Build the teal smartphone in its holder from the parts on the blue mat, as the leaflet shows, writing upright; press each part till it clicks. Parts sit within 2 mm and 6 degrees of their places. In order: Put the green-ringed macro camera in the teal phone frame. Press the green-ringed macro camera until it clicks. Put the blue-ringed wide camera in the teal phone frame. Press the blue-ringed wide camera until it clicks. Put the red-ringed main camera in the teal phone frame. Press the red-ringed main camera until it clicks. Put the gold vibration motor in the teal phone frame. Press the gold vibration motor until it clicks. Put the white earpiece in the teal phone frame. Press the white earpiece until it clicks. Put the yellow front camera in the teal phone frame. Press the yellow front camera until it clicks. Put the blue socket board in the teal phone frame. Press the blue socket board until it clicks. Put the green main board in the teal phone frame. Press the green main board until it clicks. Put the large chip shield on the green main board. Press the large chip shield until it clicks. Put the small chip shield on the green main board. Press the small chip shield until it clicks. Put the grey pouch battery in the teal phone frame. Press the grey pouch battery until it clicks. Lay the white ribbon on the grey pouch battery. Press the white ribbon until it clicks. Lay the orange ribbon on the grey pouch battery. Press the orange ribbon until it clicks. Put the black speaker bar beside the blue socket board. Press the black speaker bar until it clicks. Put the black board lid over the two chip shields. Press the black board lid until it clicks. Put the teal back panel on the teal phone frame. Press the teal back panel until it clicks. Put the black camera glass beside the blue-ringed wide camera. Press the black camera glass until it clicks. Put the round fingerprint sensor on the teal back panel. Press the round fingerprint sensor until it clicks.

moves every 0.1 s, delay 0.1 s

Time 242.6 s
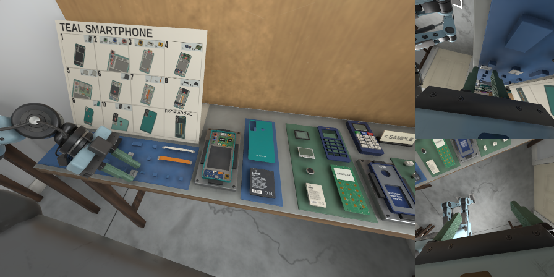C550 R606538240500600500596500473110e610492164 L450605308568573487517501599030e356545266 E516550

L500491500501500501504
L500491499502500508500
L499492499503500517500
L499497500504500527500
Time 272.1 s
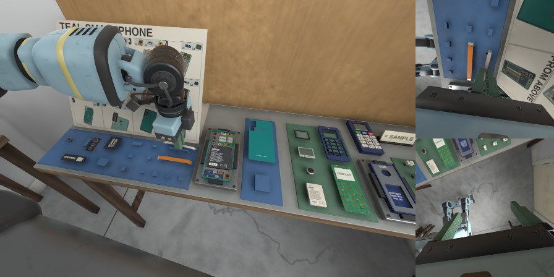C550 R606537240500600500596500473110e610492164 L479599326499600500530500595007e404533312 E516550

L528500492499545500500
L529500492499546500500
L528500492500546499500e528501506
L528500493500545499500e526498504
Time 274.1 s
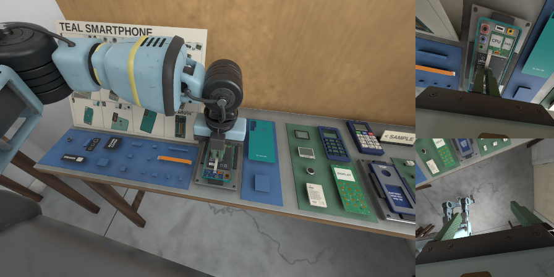C550 R606537240500600500596500473110e610492164 L505602319499600501599501484007e428536317 E516550

L500500500500500500506
hold
hold
hold
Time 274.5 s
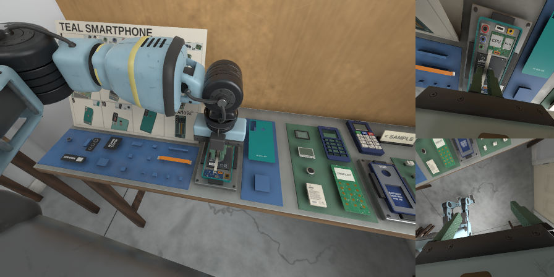C550 R606537240500600500596500473110e610492164 L505602319499600501599501484013e428536317 E516550

L500497500
L500495500
L500496500
hold
hold
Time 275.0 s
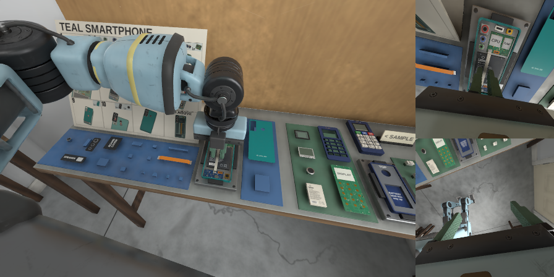C550 R606537240500600500596500473110e610492164 L505601319499600501599501484013e428536317 E516550

hold
L500500500500500500488
hold
L500501501
L500502501
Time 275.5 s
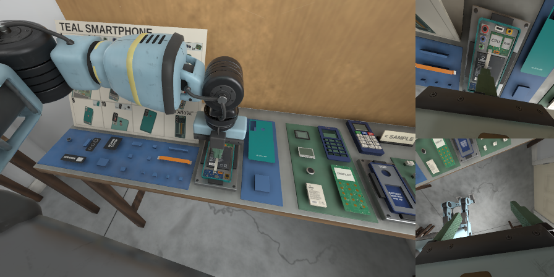C550 R606537240500600500596500473110e610492164 L505601319499600501599501484000e428536317 E516550

L500504500
L500504500
L500504500
L500505500
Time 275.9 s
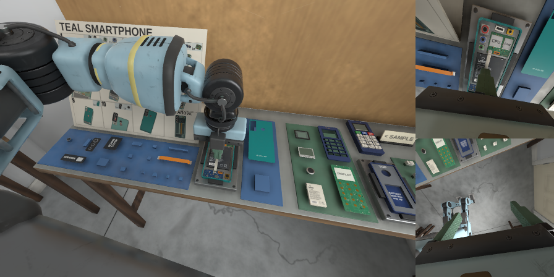C550 R606537240500600500596500473110e610492164 L505602320499600501599501484000e428536317 E516550

L500506500
L500507500
hold
L500507500
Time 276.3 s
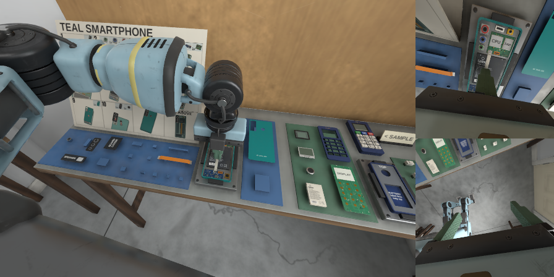C550 R606537240500600500596500473110e610492164 L505602320499600501599501484000e428537318 E516550

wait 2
L500498500
L498490500500498500522
L494488500500491500500
L487491499500481500500
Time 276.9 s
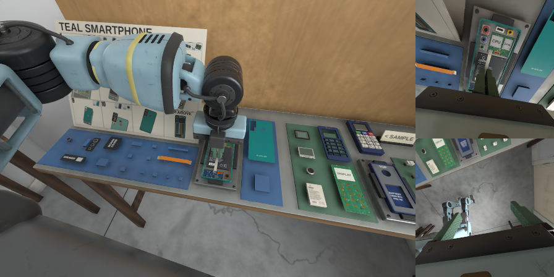C550 R606537240500600500596500473110e610492163 L504600320499600501599501486011e428536317 E516550

L479496499500468500500e479492497
L473499499500459500500
L470500499500455500500
L470501499500455500500
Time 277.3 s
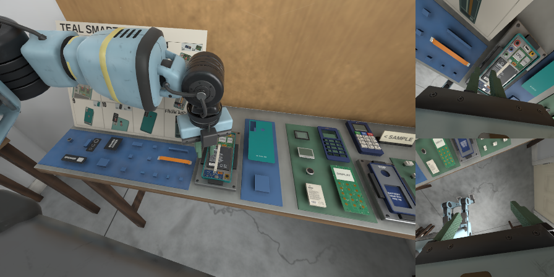C550 R606538240500600500596500473110e610492164 L494599319499600501593501536022e420534316 E516550

L470500499500454500500
L470500498500454500500e471496492
L472500498500458500500
L476501499499463500500
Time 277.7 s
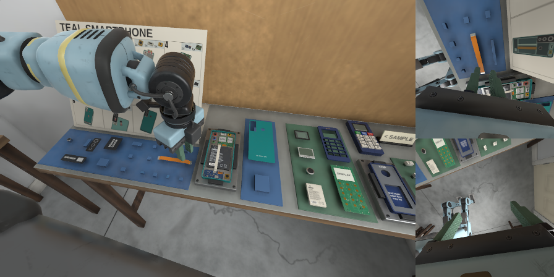C550 R606538240500600500596500473110e610492164 L481598318499600500551500586022e407533313 E516550

L483505500500472500500
L489509500500482501500
L495507499
L498503500500498500500
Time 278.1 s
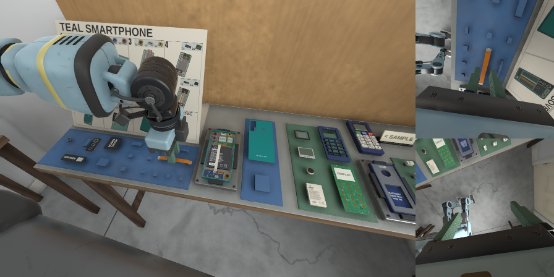C550 R606537240500600500596500473110e610492164 L475601318498600500517501599022e399534310 E516550

L500501500
L500500500
hold
L501503500
L501507500
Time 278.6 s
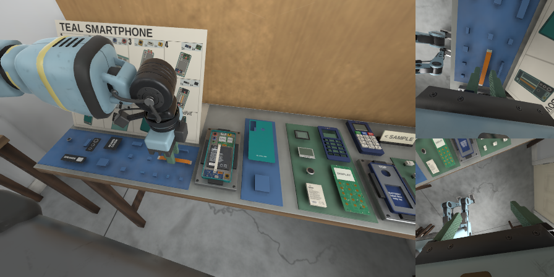C550 R606537240500600500596500473110e610492164 L475601318499600500516500599022e399535310 E516550

L501508500
L500506500
L500504500
hold
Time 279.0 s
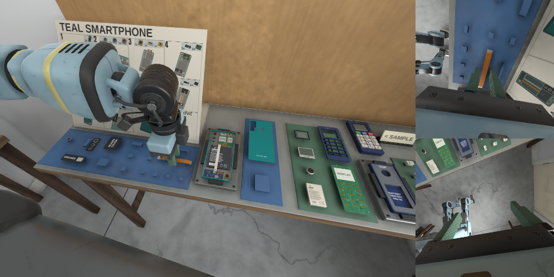C550 R606537240500600500596500473110e610492164 L475604318498600500517500599022e400536310 E516550

hold
L500500500500500500494
hold
L500500500499500500494
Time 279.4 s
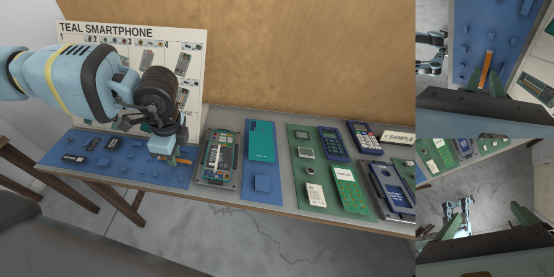C550 R606537240500600500596500473110e610492164 L475604318498600500517500599016e400536310 E516550

L500500500500500500494
L500500500500500500497
hold
hold
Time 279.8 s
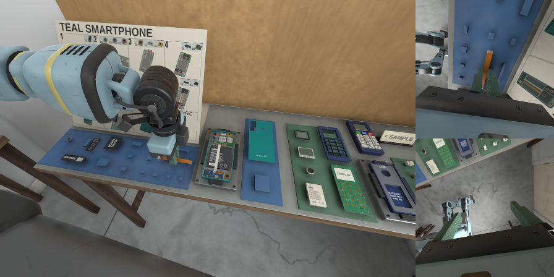C550 R606537240500600500596500473110e610492164 L475604318499600499517501599011e400536310 E516550

L500494500
L501488500500502500500
L507486500500509500500e505489502
L514487500500519500500
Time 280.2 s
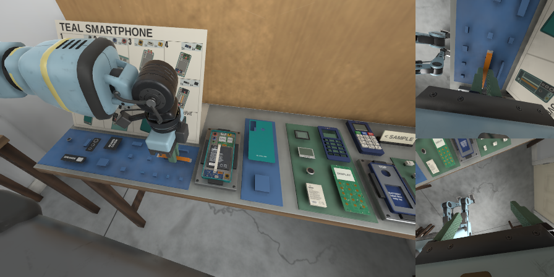C550 R606537240500600500596500473110e610492164 L475601318499600499519501598010e399535310 E516550

L523491500500532500500
L530497501500541500500
L533500501500545500500
L534500501500546500500e534500509
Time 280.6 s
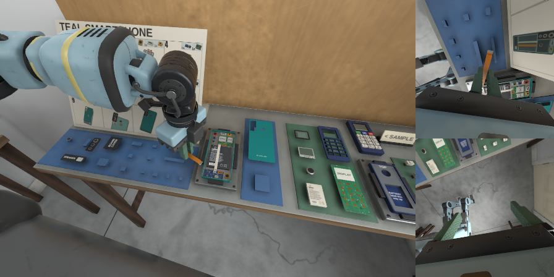C550 R606537240500600500596500473110e610492164 L488598318498600500570501571010e412533314 E516550

Re499502500 L534500501500546500500e533499507
L532500500500544500500e531500505
L530499500500541499500
L527502500500537500500
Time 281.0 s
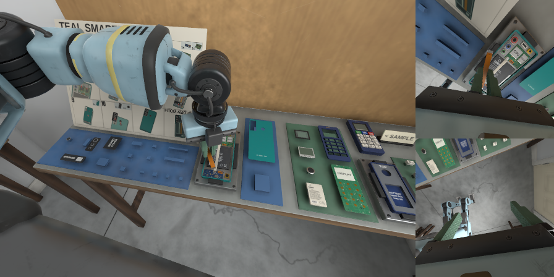C550 R606538240500600500596500473110e610492164 L502598319499600501599501514010e425534317 E516550

L520506501500528500500
L513507501501518499500
L506505500501509499500
L501502500500503500500
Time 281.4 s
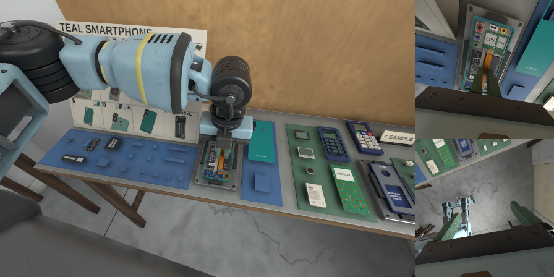C550 R606538240500600500596500473110e610492164 L508601319499600501599501484010e431536317 E516550

L500501500
hold
hold
L500501500
L500503500
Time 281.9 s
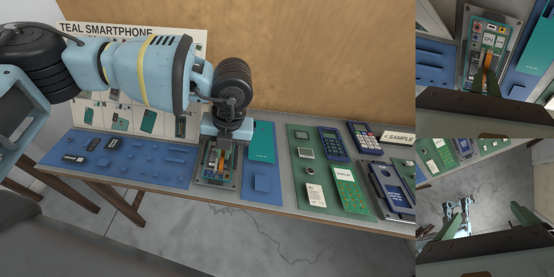C550 R606538240500600500596500473110e610492164 L508601319499600501599501483010e432536318 E516550

L500504500
L500503500
hold
L500500500500500500505
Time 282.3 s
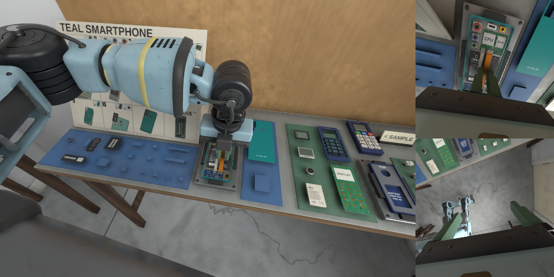C550 R606538240500600500596500473110e610492164 L508602319499600501599501484010e432537318 E516550

L500500500
hold
hold
hold
L500497500
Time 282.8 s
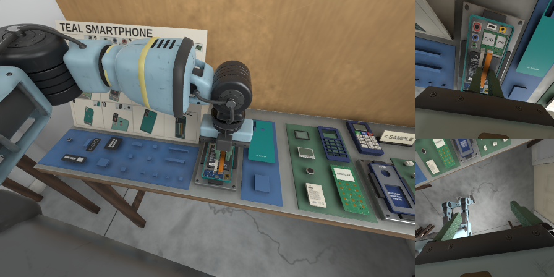C550 R606538240500600500596500473110e610492164 L508602319499600501599501484015e432537318 E516550

L500495500
L500496500
hold
hold
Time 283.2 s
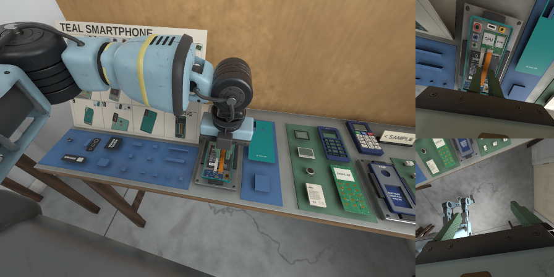C550 R606538240500600500596500473110e610492164 L508601319499600501599501484015e432536318 E516550

L500500500500500500485
hold
L500501500
L500503500
L500504500
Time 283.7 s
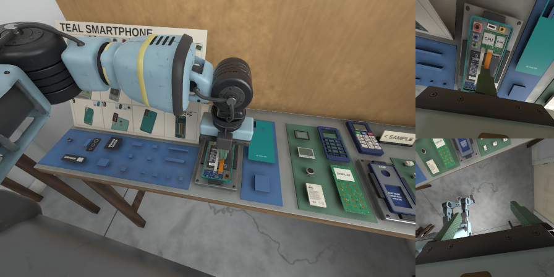C550 R606538240500600500596500473110e610492164 L508601319499600501599501484000e432536318 E516550

L500504500
L500504500
L500505500
L500506501
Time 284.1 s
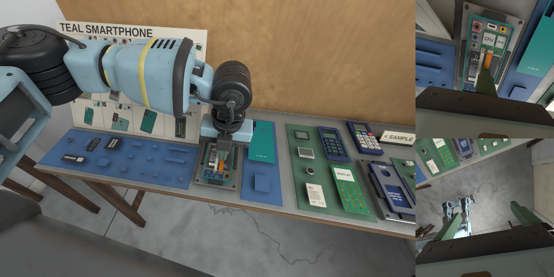C550 R606538240500600500596500473110e610492164 L508602319499600501599501484000e432537318 E516550

L500507501
hold
hold
L499498501
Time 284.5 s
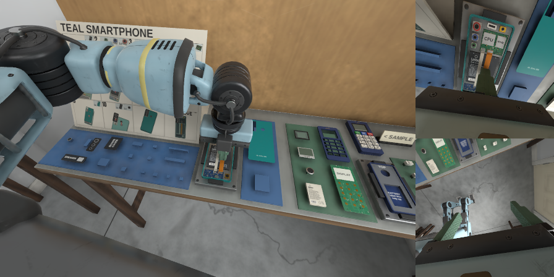C550 R606538240500600500596500473110e610492164 L508603319499600501599501483000e432537318 E516550

L497490501500500500540
L487487500500500499540
L473491499500500500540e472493498
Re500501500 L455497500500500500540e456494494
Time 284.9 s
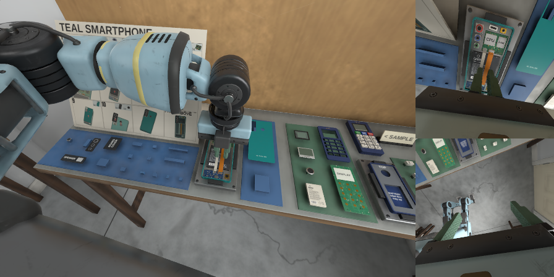C550 R606538240500600500596500473110e610492164 L506599319499600501599501484019e429536317 E516550

L442499501500500500540e442496489
L437499501500500500530
L436503500
L436500500
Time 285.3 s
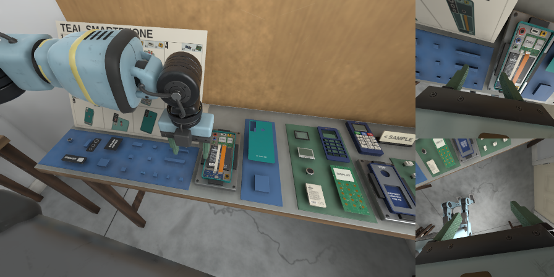C550 R606538240500600500596500473110e610493164 L480599319499600501599501484078e400535310 E516550

L437499500
L436500500
L436500501e448504459
L437500501e453504455
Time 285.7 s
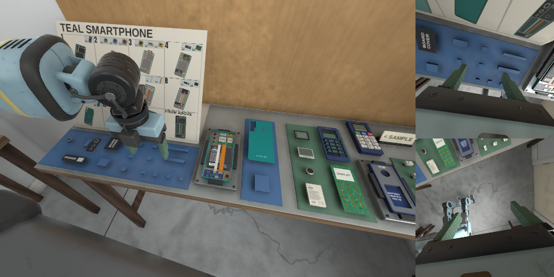C550 R606538240500600500596500473110e610493164 L452599319499600500599501483078e376538294 E516550

L438500500
L437500501
L439501501
L442501501
